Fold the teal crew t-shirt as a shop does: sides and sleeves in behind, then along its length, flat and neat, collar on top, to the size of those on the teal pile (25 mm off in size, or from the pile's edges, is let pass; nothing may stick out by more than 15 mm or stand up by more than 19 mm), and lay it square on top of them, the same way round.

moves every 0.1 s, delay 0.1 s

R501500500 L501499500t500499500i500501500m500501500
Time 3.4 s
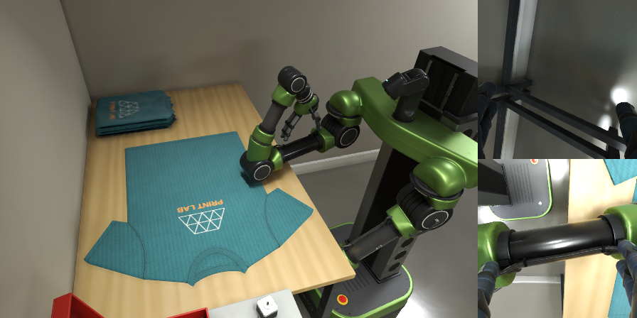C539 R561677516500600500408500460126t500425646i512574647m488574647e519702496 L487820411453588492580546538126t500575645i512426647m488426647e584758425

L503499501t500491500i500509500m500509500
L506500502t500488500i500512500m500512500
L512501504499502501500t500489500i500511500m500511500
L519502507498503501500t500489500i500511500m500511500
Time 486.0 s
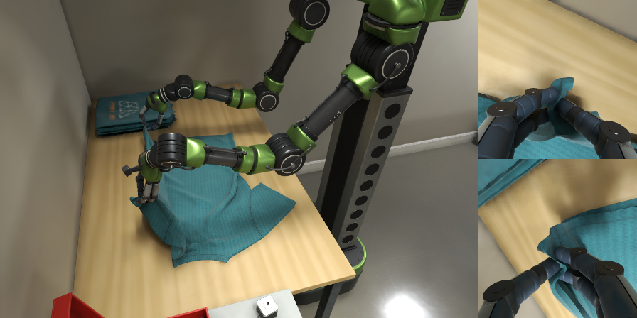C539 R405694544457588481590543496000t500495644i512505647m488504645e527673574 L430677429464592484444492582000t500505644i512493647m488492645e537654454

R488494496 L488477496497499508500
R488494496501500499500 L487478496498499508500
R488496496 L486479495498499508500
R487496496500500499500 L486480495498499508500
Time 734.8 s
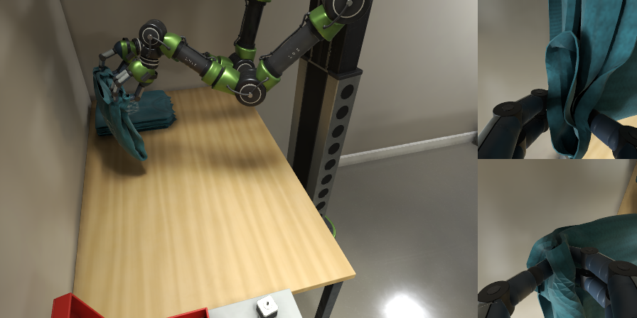C539 R378632540425554461542584535004t500492642i512514645m488512645e502649594 L402632498425554461547584527003t500521643i512500645m488502645e512628508

B500490494
B501479488
B501467480
B500456474
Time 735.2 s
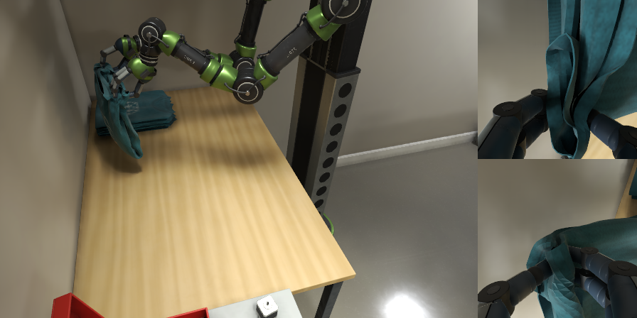C539 R376632547424554464543583535004t500492642i512514645m488512645e501649602 L399632504424554464547584527003t500521643i512500645m488502645e508628515

B499449470
B499445468
B499446468
B500451471
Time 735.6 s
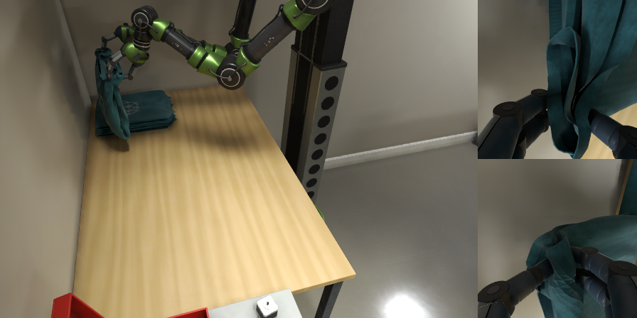C539 R364632586421554470546584530004t500492642i512514645m488512645e495649626 L384632541421554470549584522003t500521643i512500645m488502645e495627539

B500458475
B500468480
B500479487
B500491494
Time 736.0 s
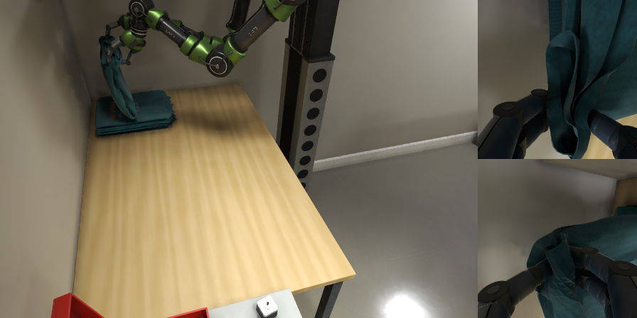C539 R358632619419554476548584526004t500492642i512514645m488512645e491649650 L373632573419554477551584518003t500521643i512500645m488502645e484628563

hold
hold
hold
hold
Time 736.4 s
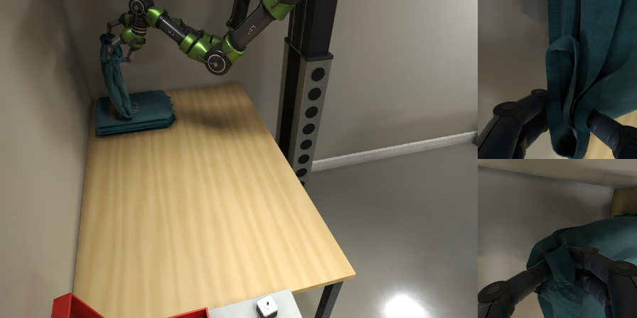C539 R358632620419554477548584526004t500492642i512514645m488512645e491649650 L373632574419554477551584518003t500521643i512500645m488502645e483628564

hold
hold
hold
hold
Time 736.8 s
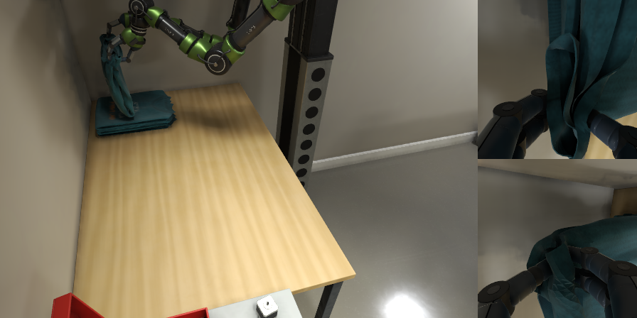C539 R358632621419554477548584526004t500492642i512514645m488512645e491649650 L373632575419554477551584518003t500521643i512500645m488502645e483628564

hold
hold
hold
hold
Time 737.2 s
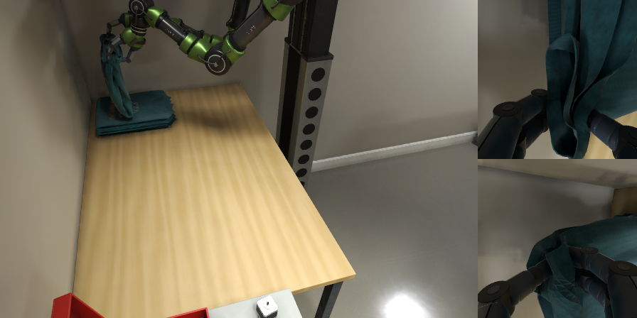C539 R358632620419554477548584526004t500492642i512514645m488512645e491649650 L373632574419554477551584518003t500521643i512500645m488502645e483628564

hold
hold
hold
hold
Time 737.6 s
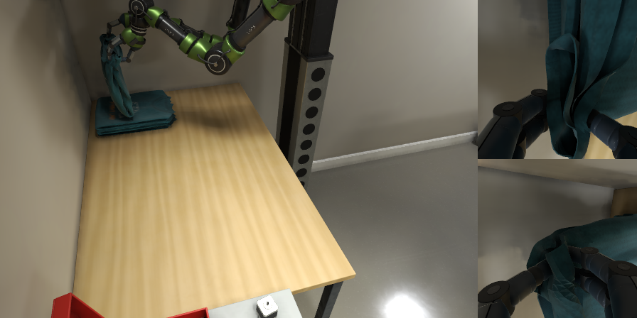C539 R358632621419554477548584526004t500492642i512514645m488512645e491649650 L373632575419554477551584518003t500521643i512500645m488502645e483628564

hold
hold
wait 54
R497492497499499499500 L496493496499499499500
R489487494498499499500 L488488493497499499500
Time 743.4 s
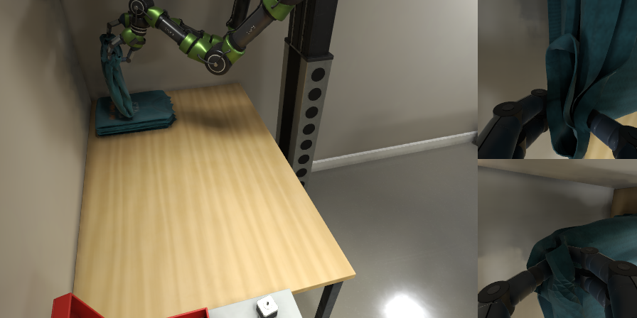C539 R358632621419554477548584526004t500492642i512514645m488512645e491649650 L373632574419554477551584518003t500521643i512500645m488502645e483627564

R474487489498499498500 L472487488498499498500
R460492485499499497500 L459492485499499497500
R450495483500500496500 L450496482501500496500
R447498482501500496500 L447499482501500496500
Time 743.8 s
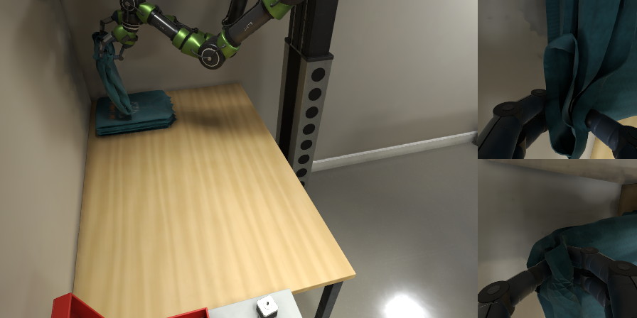C539 R348628617421556475550583525004t500492642i512514645m488512645e477644648 L362628570421556475553583517003t500521643i512500645m488502645e472616563

R449499482501500496500 L448500482502500495500
R453501484502500496500 L452501483502500495500
R475512491502500495500 L475512491502501495500
R502526499502500495500 L503526499502501495500
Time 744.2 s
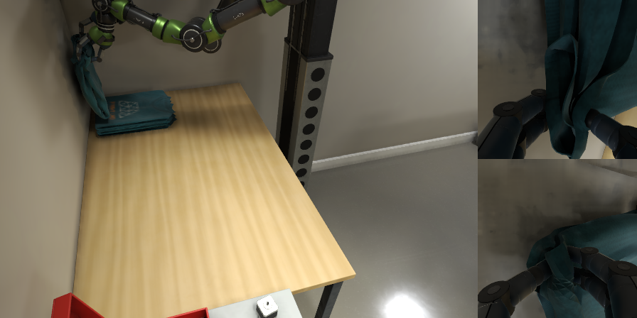C539 R329629611424561476555579527004t500492642i512514645m488512645e461637644 L343630564425561476558579519003t500521643i512500645m488502645e459597561

R526536507501500495500 L527536507502501496500
R537536511 L538536511501500497500
R539535512500501497500 L540536511501500497500
R538536511501501497500 L538537511
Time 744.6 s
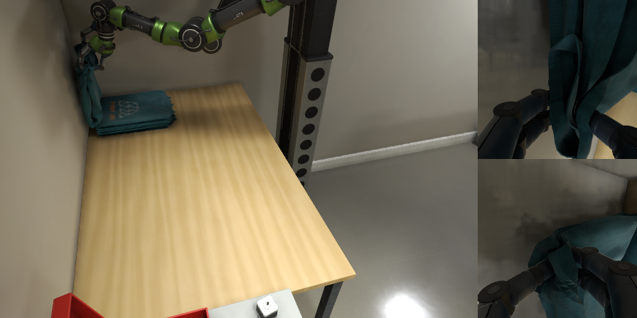C539 R337642613428565477559576528004t500493642i512514645m488512645e472642646 L351642567428565477562576520003t500521643i512500645m488502645e466609562

R536537510501500497500 L536538510501500497500
R536538510501500497500 L536538510
R536537510501500497500 L537537510501500497500
R537537511 L538537510501500497500
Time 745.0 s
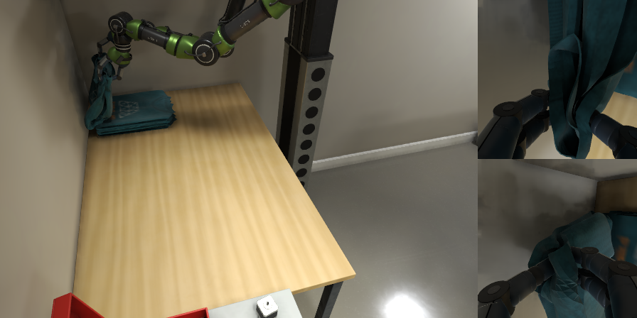C539 R349655617430568478562573529004t500493642i512514645m488512645e485647649 L364655571430568478564574521003t500521643i512500645m488502645e477622562

R538537511501500498500 L539537511501500497500
R539538512501500497500 L540537512501500497500
R538537511501500497500 L539537511501500497500
R537535511501500497500 L537536510501500497500
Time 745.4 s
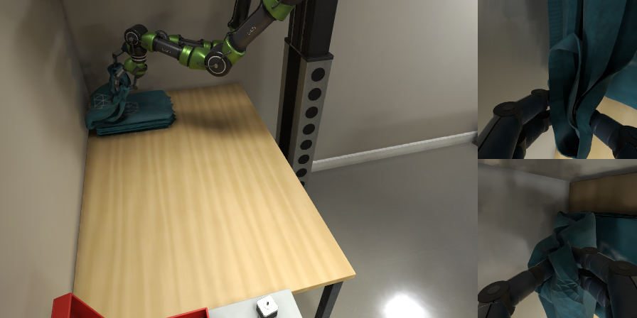C539 R361667621432570479564571530004t500493642i512514645m488512645e495650651 L375667575432570478567571521003t500521643i512500645m488502645e485629562

R534532509501500496500 L534533509501500496500
R530529509501500495500 L530528508501500495500
R525523507501500496500 L525523507501501495500
R519518506501500496500 L519518505501501496500
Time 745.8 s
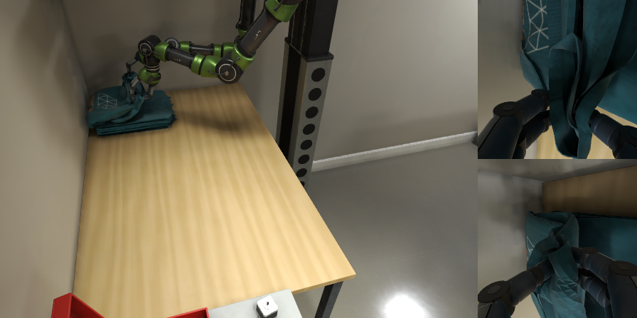C539 R374680625435574480567567531003t500493642i512514645m488512645e509651653 L388680579436574479570568522003t500521643i512500644m488503645e495637562

R512511503 L512511503501500498500
hold
hold
hold
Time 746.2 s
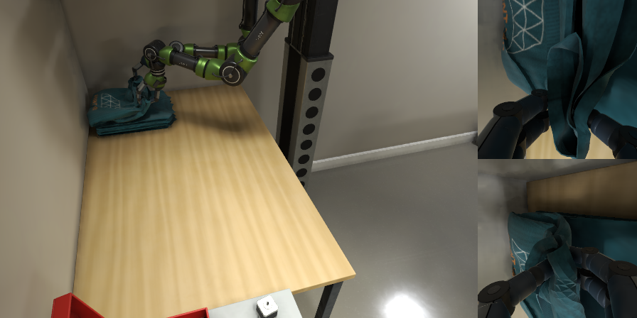C539 R378684626438575480569565531003t500493642i512514645m488512645e511651653 L392684580437575480572566523003t500521643i512500644m488503645e497638562

hold
hold
hold
R501498500
hold
hold
R501499500
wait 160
L502499500
R502500500 L503500500
R503501501 L504501500
R505503502500501499500 L505503501500500499500
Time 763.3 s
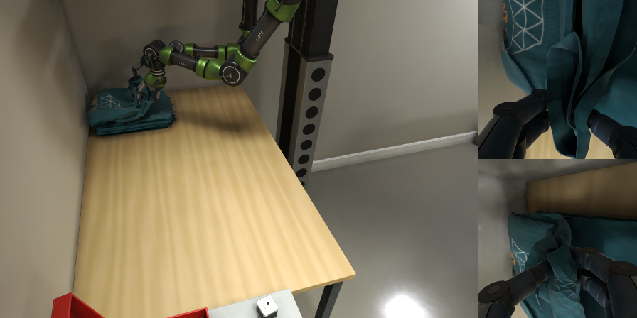C539 R378684627438576480569565531003t500493642i512514645m488512645e511651653 L392684580437575480572566523002t500521643i512500644m488503645e497638562

R507505502 L507504502501500498500
R509507502501501498500 L510506503
R511508503 L512507503501501498500
R512509504501500498500 L513509504501501498500
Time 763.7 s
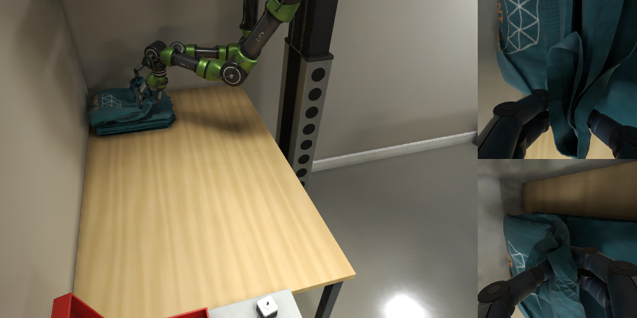C539 R380687628439577481570564531003t500493642i512514645m488512645e513651653 L395687581439577481573564523002t500521643i512500644m488503645e499639562

R513509504500500498500 L513509504501500497500
R513508504501500497500 L513509504501500496500
R513508504501500497500 L513508503501500496500
R512507503501500497500 L512507503
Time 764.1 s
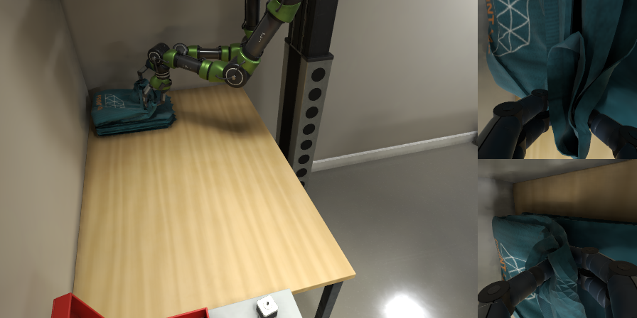C539 R384690629441579482572562532003t500493642i512514645m488513645e516651654 L399690583441579482575561524002t500521643i512500644m488503645e501640562

R511506503501500497500 L510505502501500498500
R508503502 L508504502501500498500
R506502501 L506502501
R503501500500501499500 L504501500
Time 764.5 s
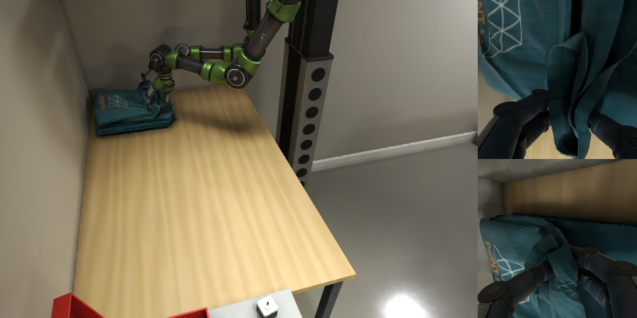C539 R387692630443580482574559533003t500493642i512514645m488513645e518650654 L402692583443580482577559524002t500521643i512500644m488503645e502640561

hold
hold
R501499500500500500500
hold
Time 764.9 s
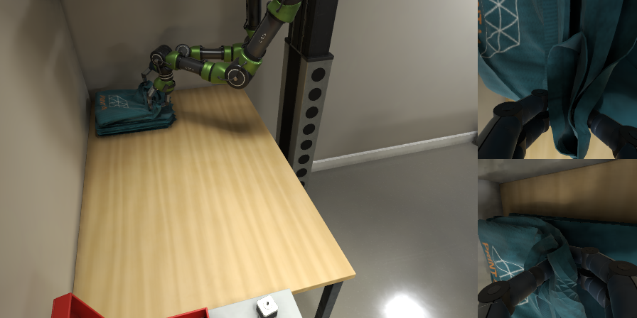C539 R387693630444581483574559532003t500493642i512514645m488513645e518650654 L402692584444581483577559524002t500521643i512500644m488503645e502640561

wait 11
Rt500520488i500480491m500482491 Lt500475489i500516490m500517489
Rt500501498i500497498m500498498 Lt500491497i500495499m500495498
Rt500477503i500516501m500518501 Lt500510502i500471503m500472502
Rt500469503i500523501m500524501 L501499499500500499500t500518502i500464502m500468502
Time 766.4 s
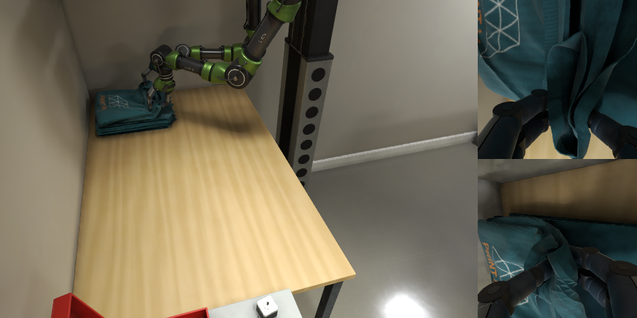C539 R387692630444581483574559532005t500492642i512515646m488513645e518650654 L402692584444581483577559524004t500521643i512499644m488501645e502640561

R502499499500500499500t500468503i500524501m500526501 Lt500522503i500465501m500466501
Rt500483501i500513500m500514500 L501499500500500499500t500512501i500482500
R501499499501499499500t500495500i500504500m500505500 L501500500500500499500t500503500i500494499m500489499
R501499499501499499500t500501500 L501500500501500499500m500497500
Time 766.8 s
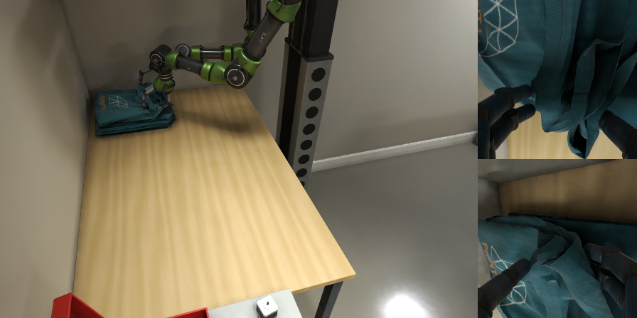C539 R388693630444581483575558532061t500460645i512538647m488538646e518650654 L402692583445581483578558524059t500540646i512462647m488465647e502640561

Rm500499500 L501500499501500499500i500501500
R501499500500500498500 L501499499501500498500
hold
hold
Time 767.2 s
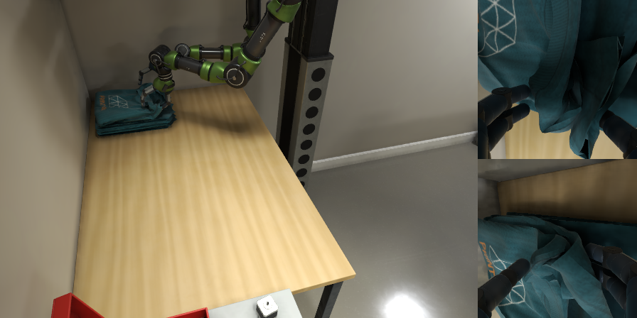C539 R388693630446582483575557533060t500461645i512538647m488538646e517650654 L402693583446583483579556525060t500539645i512462646m488462647e501640561

R501499499501500499500 L501499500500500499500
hold
R501499499501500499500 L501499500500500499500
R501499500500500499500 L501500499
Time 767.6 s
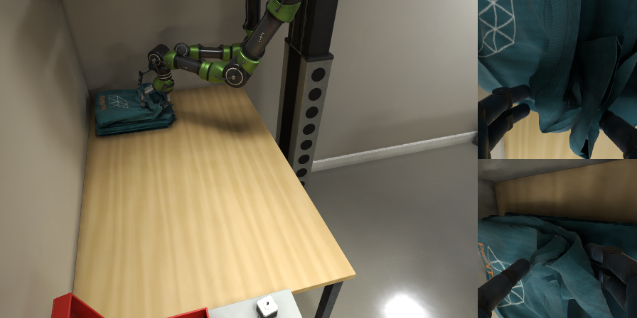C539 R388693630447583484576555534060t500461645i512538647m488538646e517650654 L402692584447583483580555525059t500539645i512462646m488462647e500639562

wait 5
L501499500
hold
hold
R501500499 L501500500
Re499496500 Le498495500
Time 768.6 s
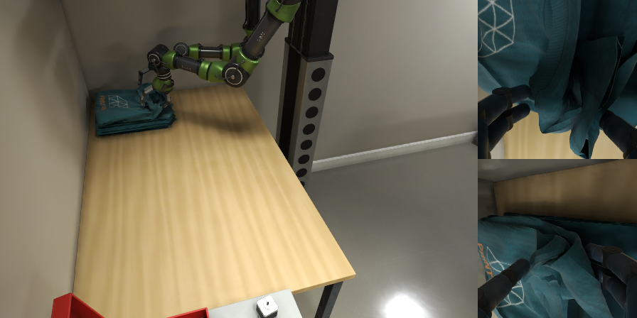C539 R388693630448584483577554533060t500461645i512538647m488538646e516651654 L402693584448584483580555525059t500539645i512462646m488462647e500639562

Re498490500 L501500500e498489500
Re498485500 L501500500e498484500
Re497481500 L501500500501500500500e498480500
Re497479500 Le498478500
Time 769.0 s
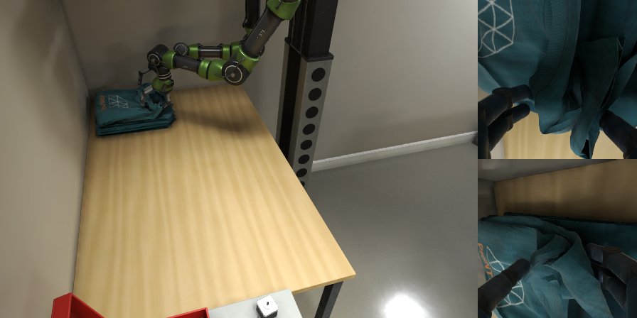C539 R387693630448584483577554533060t500461645i512538647m488538646e516646654 L402693584448584483580555525059t500539645i512462646m488462647e499634562

Re496479500 Le498477500
Re496480500 L502499499500500500500e498478500
Re496483500 Le498481501
Re497487500 Le498485501
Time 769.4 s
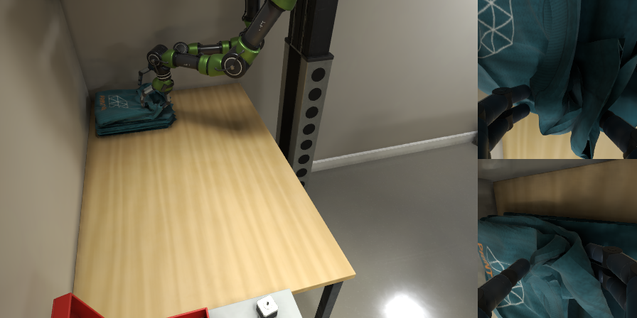C539 R387693630448584483577554533060t500461645i512538647m488538646e515639654 L402693584448584484580554525059t500539645i512462646m488462647e499627562

hold
hold
hold
hold
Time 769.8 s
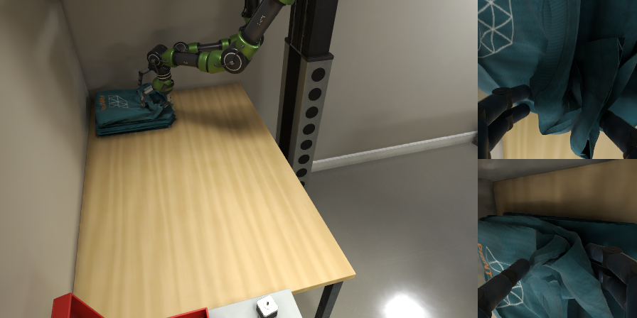C539 R388693630448584483577554533060t500461645i512538647m488538646e514637654 L402693584448584484580554525059t500539645i512462646m488462647e499625562

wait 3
R501498500 L501498499
R501498499500500499500 L500498499500500499500
R500497499501500497500 L500498499501500497500
R499497499501500496500 L499497499501500496500
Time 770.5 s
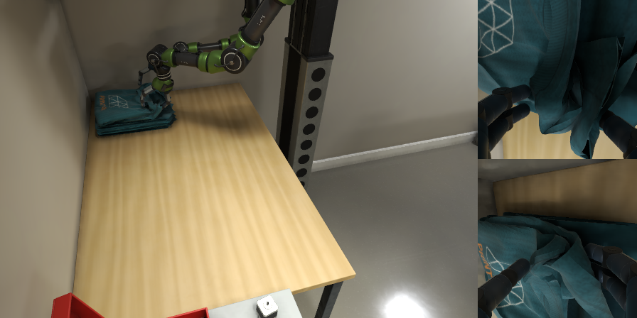C539 R388693630449584484578553534060t500461645i512538647m488538646e514637653 L402693584449585484581553525059t500539645i512462646m488462647e498624562

R497497498502500495500 L498497498502500495500
R497497498502500494500 L497497497502500494500
R497497498503500493500 L497498497503500493500
R498498499503500492500 L497498498503500492500
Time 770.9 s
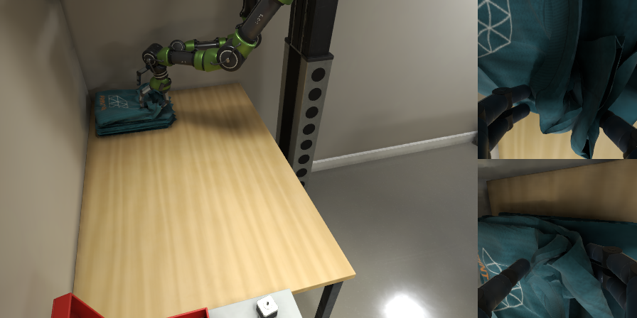C539 R386692630455588486581547535060t500461645i512538647m488538646e511637653 L401692583455588486584547527059t500539645i512462646m488462647e493622562

R498498499503500491500 L499499499503500491500
R499500500503500491500 L499499499503500491500
R499501500503500491500 L500501499503500491500
R500503500503500491500 L500503499503500492500
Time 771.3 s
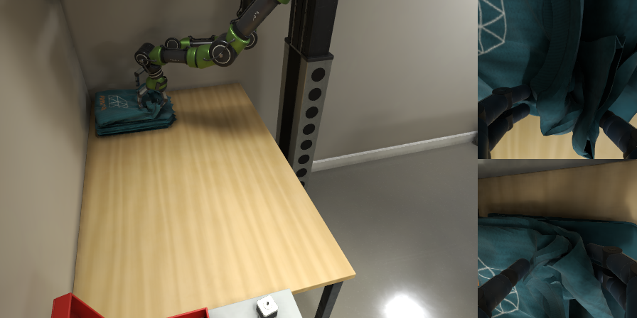C539 R386692630465593489586536536060t500461645i512538647m488538646e506637653 L400692583465593489589536528059t500539645i512462646m488462647e486617562

R500505499503500492500 L500505499502500492500
R500505499502500492500 L500505499502500493500
R501505499502500494500 L501505499502500494500
R501504500502500495500 L502504499502500495500
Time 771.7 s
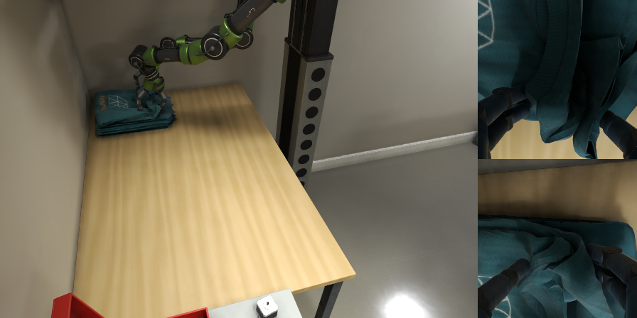C539 R385694630474596492589527537060t500461645i512538647m488538646e501637652 L400695583474596492592527529059t500539645i512462646m488462647e479611563

R502504499501500496500 L502503499501500496500
R501502499 L501501499501500497500
R501500499500500499500
hold
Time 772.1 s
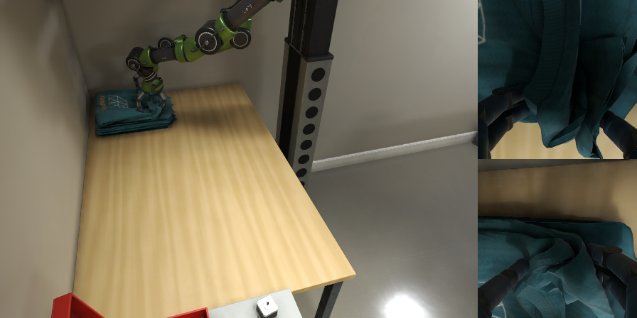C539 R386696629478597493590523538060t500461645i512538647m488538646e499637652 L400696583478597493593523529059t500539645i512462646m488462647e475606563

hold
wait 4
L502500500
R501500500 L503500500
R502501500501500499500 L503500500
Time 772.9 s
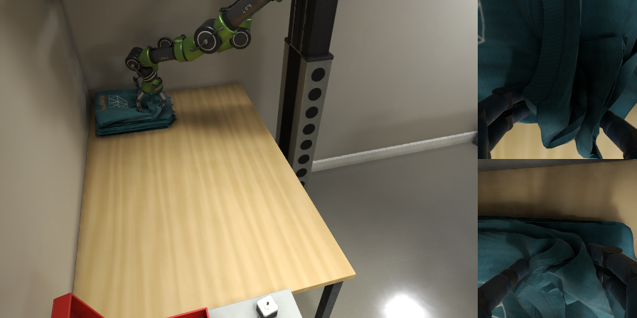C539 R386696630478597493590523538060t500461645i512538647m488538646e499637652 L400696583478597493593523529059t500539645i512462646m488462647e475606563

R503502500 L504501500
R504502500 L505502500501500499500
R505502500501500499500 L507502500
R507501501501500498500 L508501500501500498500
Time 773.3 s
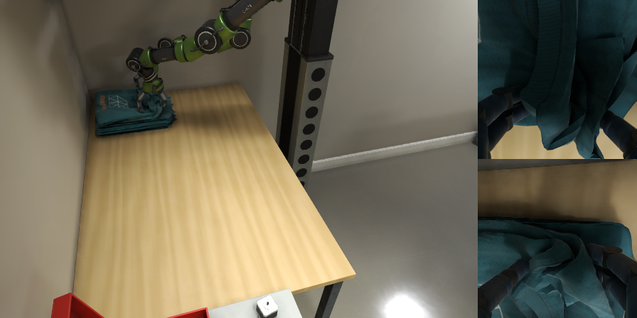C539 R386697630479598493590522538060t500461645i512538647m488538646e499637652 L401697583479597493593522529060t500539645i512462646m488462647e475607563

R508500501 L509500501
R509499502 L510499502
R510499502 L511499502
R511499503 L512499502
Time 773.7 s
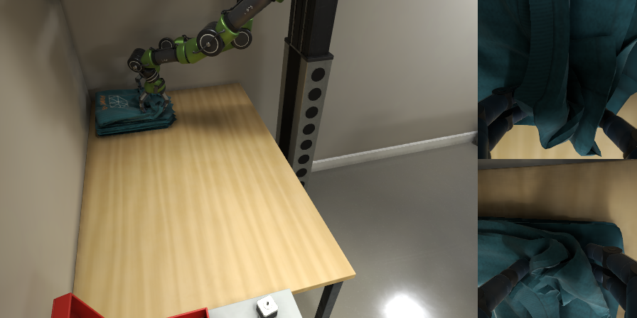C539 R389697630480598494590520538060t500461645i512538647m488538646e501637652 L403697584480598494593521529060t500539645i512462647m488462647e477609563

R512499503 L513499502
R512499503 L512499503
R512499503 L512499503
R512499503 L512499503
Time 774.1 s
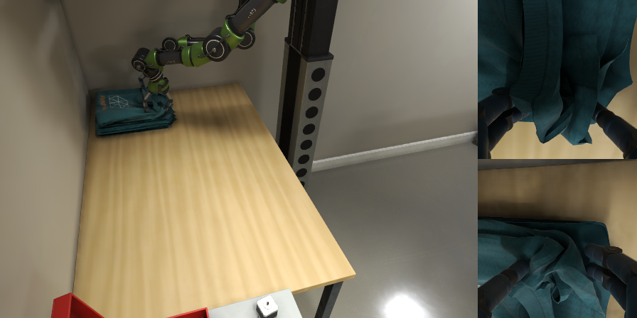C539 R392697632480598494590520538060t500461645i512538647m488538646e504637652 L407697585480598494593521529060t500539645i512462647m488462647e482613563

R512498503 L513499503
R513499503 L513499503
R513499503 L513499503
R512499503 L512499503
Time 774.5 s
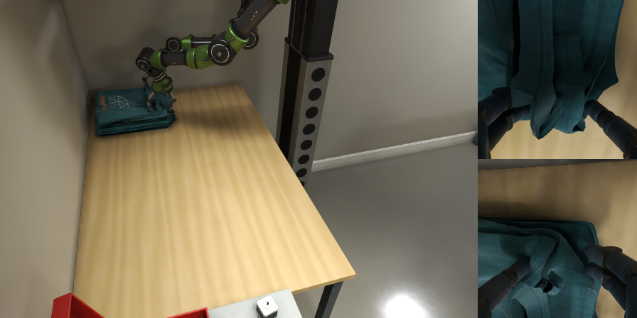C539 R397697633480598494590520538060t500461645i512538647m488538646e509637653 L412697586480598494593521529060t500539645i512462647m488462647e488618563

R511499503 L511499502
R510499502 L510499502
R508499501 L508499501
R506499501 L506499501
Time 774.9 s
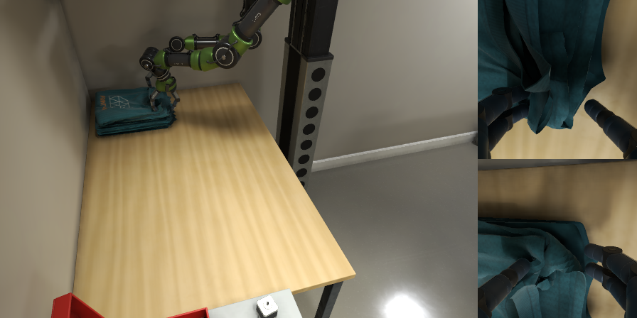C539 R400697634480598494590520538060t500461645i512538647m488538646e513637653 L415697587480598494593521529060t500539645i512462647m488462647e491620562

R505500501 L505500500
R503499500
hold
L501499500
